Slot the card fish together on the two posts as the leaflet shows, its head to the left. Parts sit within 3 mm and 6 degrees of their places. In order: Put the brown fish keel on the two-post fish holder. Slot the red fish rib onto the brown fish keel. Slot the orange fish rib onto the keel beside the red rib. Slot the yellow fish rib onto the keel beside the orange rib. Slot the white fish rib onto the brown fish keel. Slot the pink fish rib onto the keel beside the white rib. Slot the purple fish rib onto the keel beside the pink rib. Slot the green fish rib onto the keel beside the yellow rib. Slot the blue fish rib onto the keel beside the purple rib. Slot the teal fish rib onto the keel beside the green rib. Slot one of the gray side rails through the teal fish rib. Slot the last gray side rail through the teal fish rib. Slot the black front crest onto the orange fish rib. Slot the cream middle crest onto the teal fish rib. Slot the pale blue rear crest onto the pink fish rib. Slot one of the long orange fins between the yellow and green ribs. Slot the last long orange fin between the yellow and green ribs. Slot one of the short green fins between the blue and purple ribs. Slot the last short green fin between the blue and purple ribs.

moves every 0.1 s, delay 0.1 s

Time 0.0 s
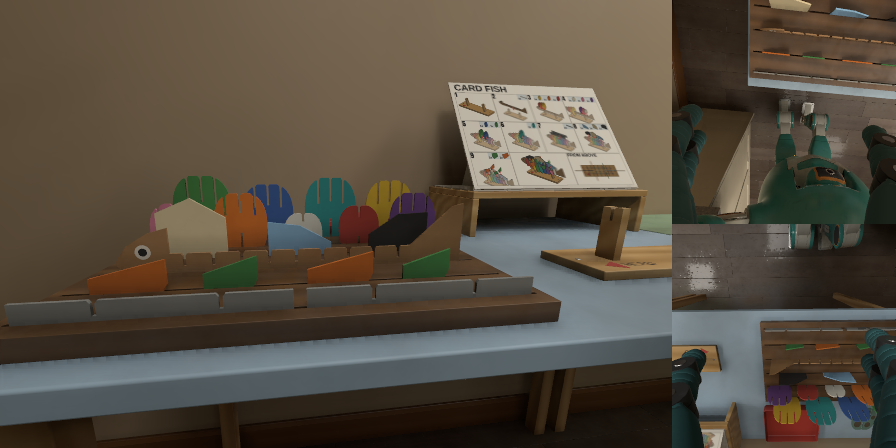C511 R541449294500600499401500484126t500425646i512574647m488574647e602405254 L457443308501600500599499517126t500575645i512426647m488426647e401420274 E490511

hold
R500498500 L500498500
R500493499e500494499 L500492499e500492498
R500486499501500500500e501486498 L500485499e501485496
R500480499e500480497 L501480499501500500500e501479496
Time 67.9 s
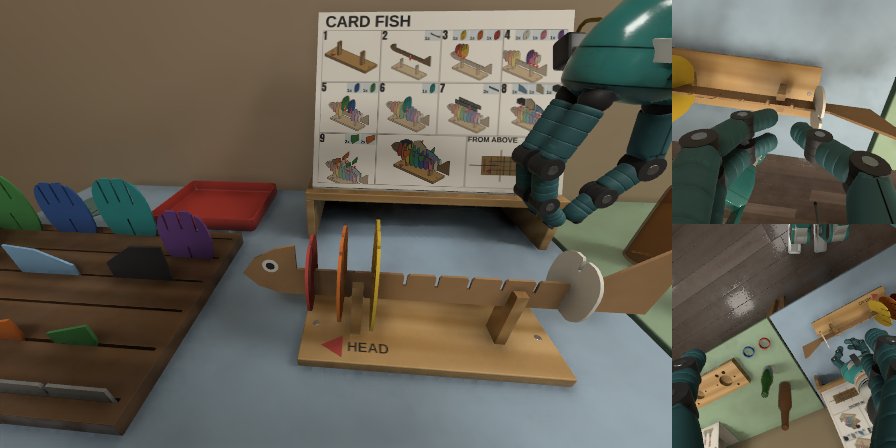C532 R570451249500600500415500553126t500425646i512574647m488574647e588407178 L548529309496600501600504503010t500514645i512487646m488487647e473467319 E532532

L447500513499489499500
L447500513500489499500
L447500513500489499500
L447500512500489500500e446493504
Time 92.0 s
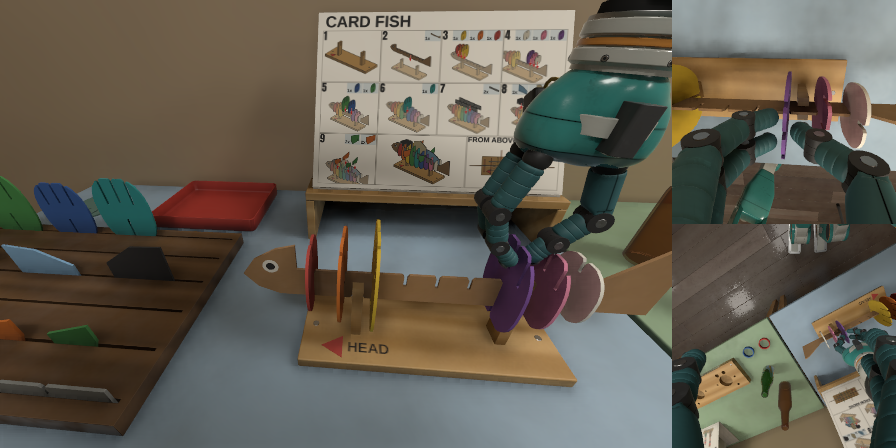C532 R570451249500600500415500553126t500425646i512574647m488574647e588407178 L547540306493600501599508488010t500514646i512487647m488487647e478476316 E532532

L500494500
L500487500
L497480501
L481484505500496501500
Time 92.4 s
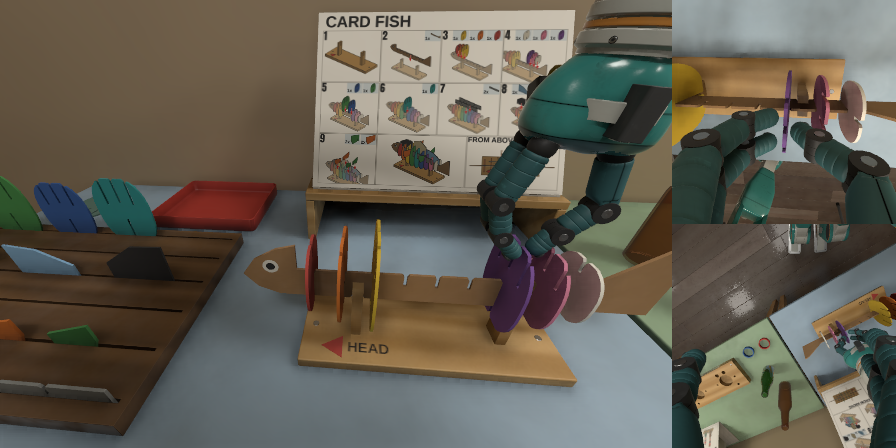C532 R570451249500600500415500553126t500425646i512574647m488574647e588407178 L547535306493600502599507488010t500514646i512487647m488487647e477473317 E532532

L464492510500491500500
L453498514499489500500
L450499515499488500500
L449500515500488500500
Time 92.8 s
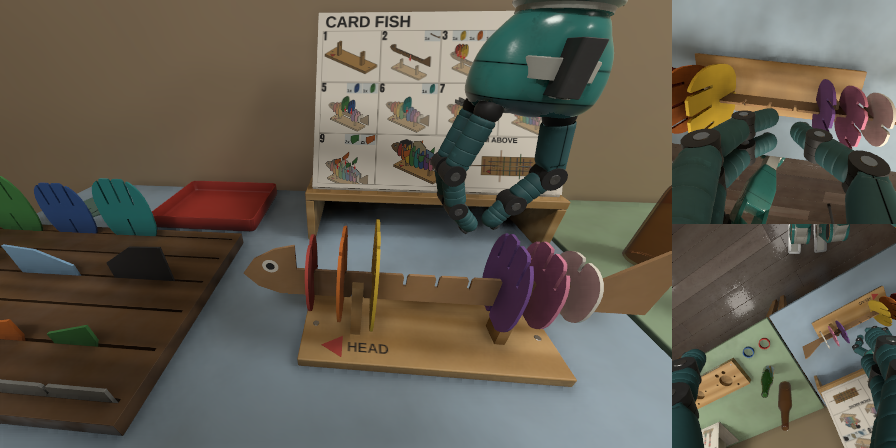C532 R570451249500600500415500553126t500425646i512574647m488574647e588407178 L534532310493600501600507499010t500514646i512487647m488487647e464472322 E532532

L450500515500488501500
L450500514500488501500
L450500515500488500500
L450500515499488500500
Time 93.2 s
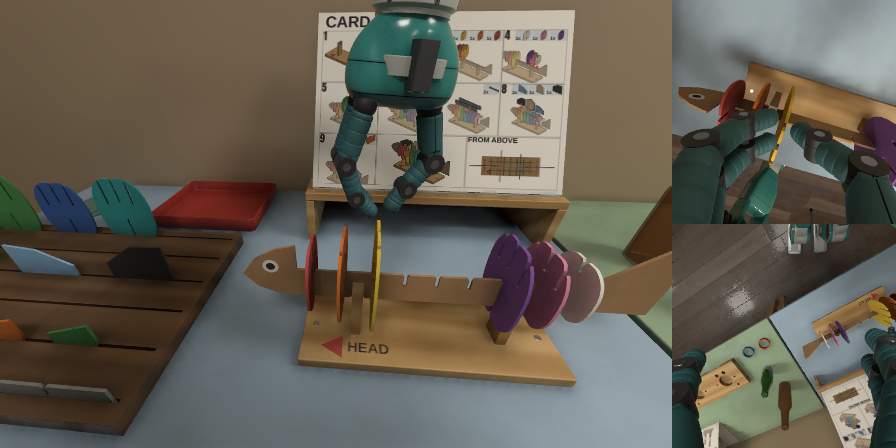C532 R570451249500600500415500553126t500425646i512574647m488574647e588407178 L511532317493600500598507518010t500514646i512487647m488487647e441471326 E532532

L450500515499488501500
L450501514500488501500
L450501515500488500500
L450500515500488500500
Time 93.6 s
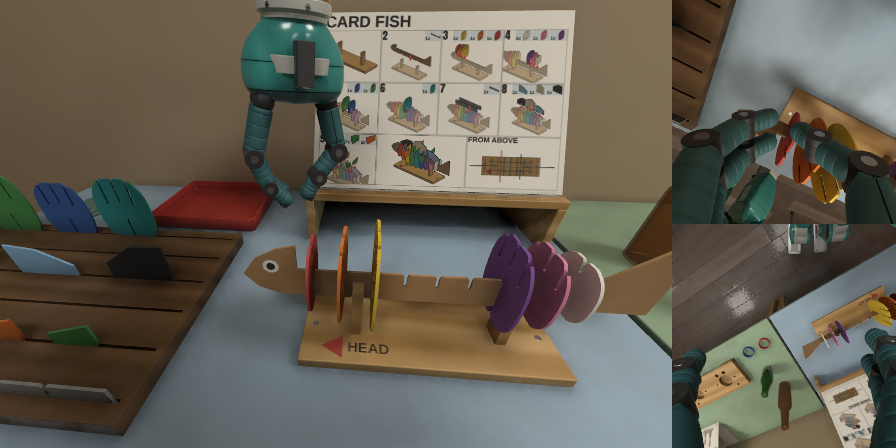C532 R570451249500600500415500553126t500425646i512574647m488574647e588407178 L489532324493600498593507535010t500514646i512487647m488487647e418468323 E532532

L449500515500488500500e457483479
L450500514500488500500
L450500515500488500500
L450501515500488500500
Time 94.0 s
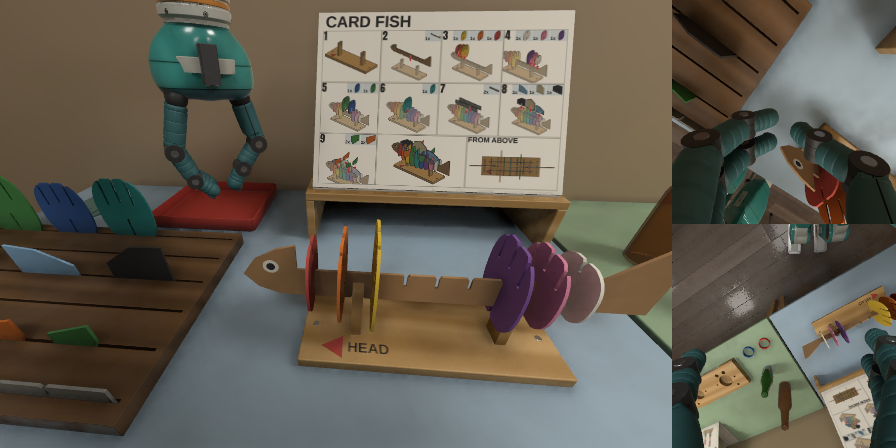C532 R570451249500600500415500553126t500425646i512574647m488574647e588407178 L466532330494600497585506552010t500514646i512487647m488487647e398461313 E532532

L450501515500488500500
L450501515500488501500
L450501515500488501500
L450501515500488500500
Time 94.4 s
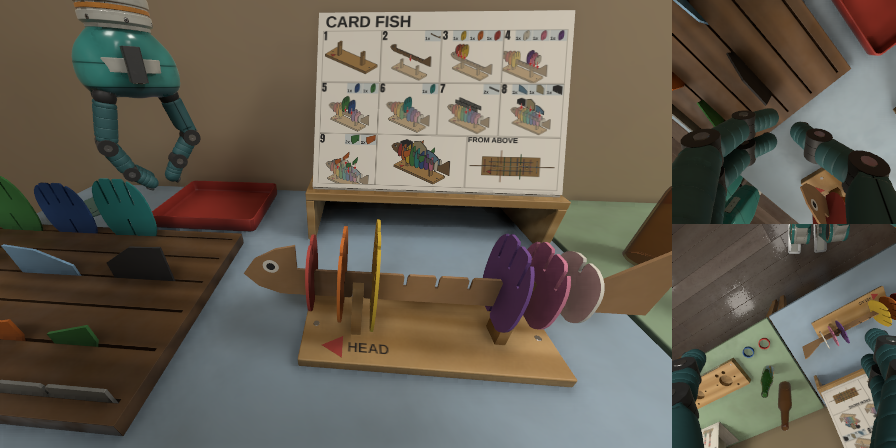C532 R570451249500600500415500553126t500425646i512574647m488574647e588407178 L441532338495600496572507569010t500514646i512487647m488487647e383453300 E532532

L450500515500488500500
L450501515500488500500
L450501515500488500500
L450501515501488500500
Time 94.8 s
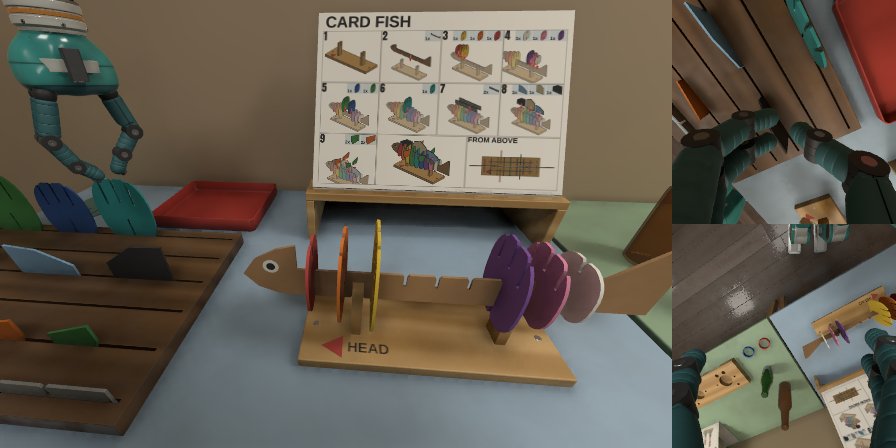C532 R570451249500600500415500553126t500425646i512574647m488574647e588407178 L422533344496600495560506579010t500514646i512487647m488487647e379448293 E532532

L450501515501488500500
L450501515500488501500
L450501515500488501500
L450501515500488500500
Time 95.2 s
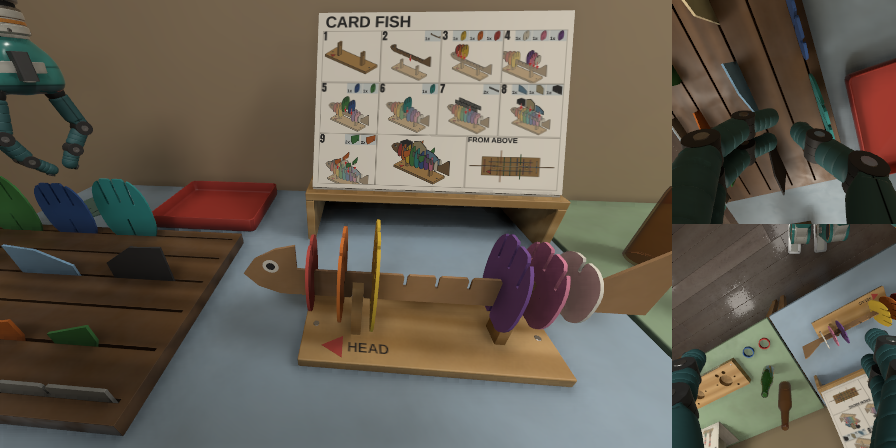C532 R570451249500600500415500553126t500425646i512574647m488574647e588407178 L397533351497600494543506590010t500514646i512487647m488487647e377446289 E532532

L449501515501488500500
L450501515501488500500
L450502515500488501500
L450502515500488501500
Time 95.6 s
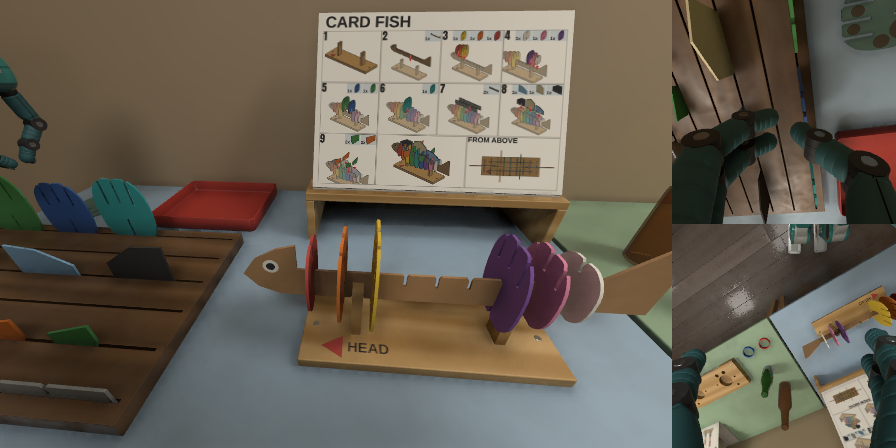C532 R570451249500600500415500553126t500425646i512574647m488574647e588407178 L377533357499600495527506596010t500514646i512487647m488487647e377448290 E532532

L452502515501489501500
L461503512501491501500
L472506508500494500500e511520516
L485508505500497500500
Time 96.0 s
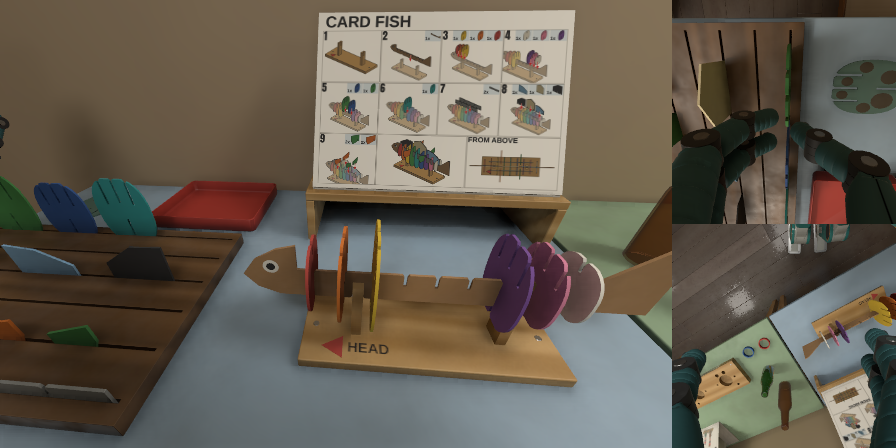C532 R570451249500600500415500553126t500425646i512574647m488574647e588407178 L356535363500600494510506599010t500514646i512487647m488487647e381460299 E532532

L496508503
L499505500
L500502500
hold
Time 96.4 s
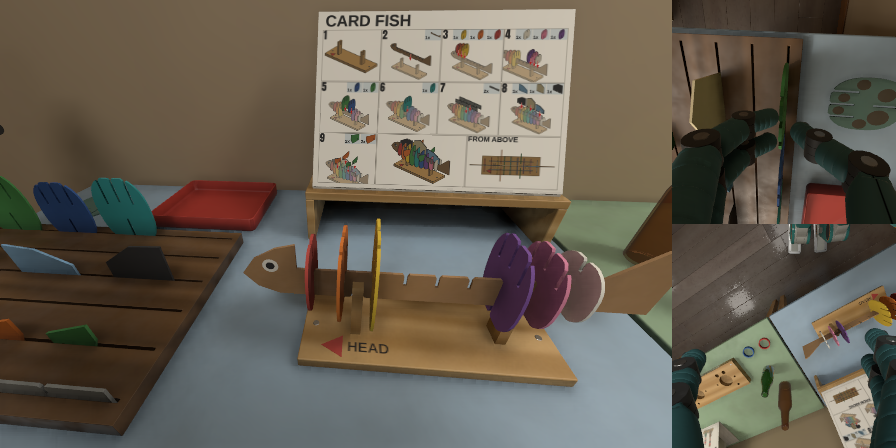C532 R570451249500600500415500553126t500425646i512574647m488574647e588407178 L353537364500600494509506599010t500514646i512487647m488487647e382462301 E532532

hold
L501507498500499501500
L501514496
L501514497
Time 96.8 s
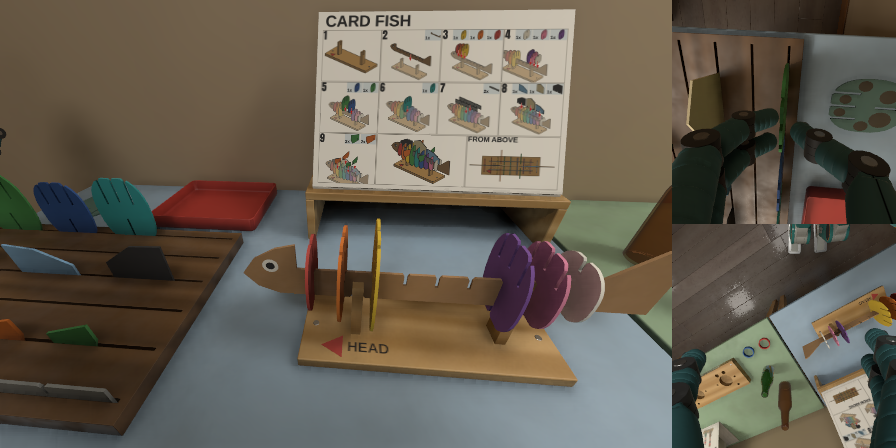C532 R570451249500600500415500553126t500425646i512574647m488574647e588407178 L354540364499600494508506600010t500514646i512487647m488487647e382462300 E532532

L500509499
L500505500
hold
hold
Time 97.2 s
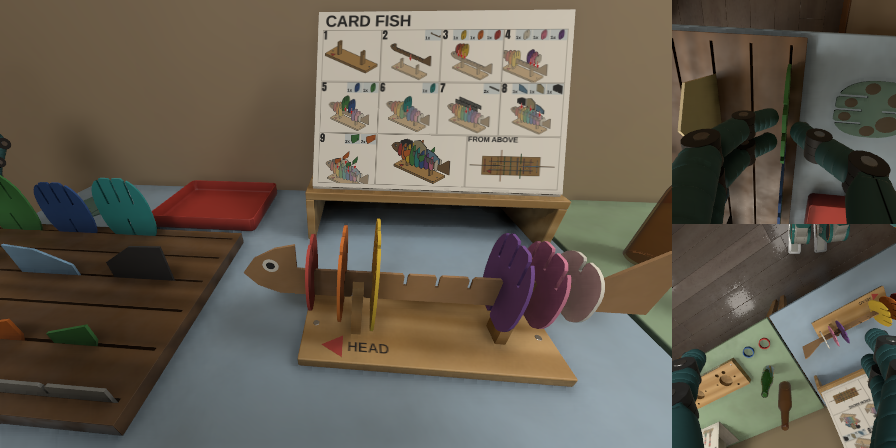C532 R570451249500600500415500553126t500425646i512574647m488574647e588407178 L354543363499600494508506600010t500514646i512487647m488487647e381463300 E532532

hold
Lt500494500i500505500m500506500
hold
Lt500494500i500505500m500506500
Lt500495500i500506500m500506500
Lt500494497i500504498m500505498
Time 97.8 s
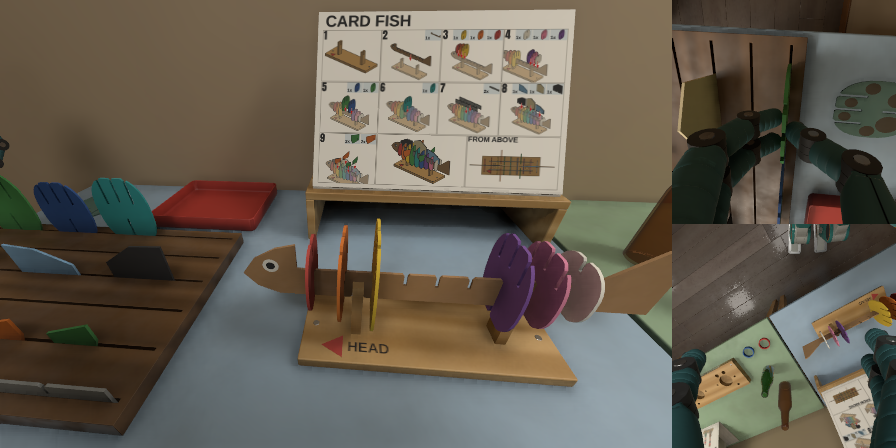C532 R570451249500600500415500553126t500425646i512574647m488574647e588407178 L354543363499600494508506600001t500509646i512491647m488491647e381463300 E532532

Lt500489494i500508496m500509495
L500494500t500485491i500511494m500512493
L500483500m500511494
L500469500t500485493i500511495m500512495
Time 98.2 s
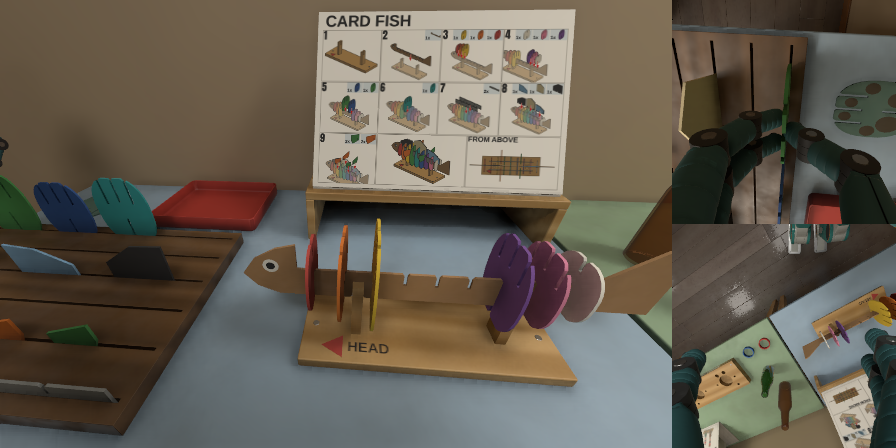C532 R570451249500600500415500553126t500425646i512574647m488574647e588407178 L354542363499600494508506600000t500508645i512493646m488493647e381463300 E532532

L500457500
L503451499
L508449498500502500500
L519455494500506500500
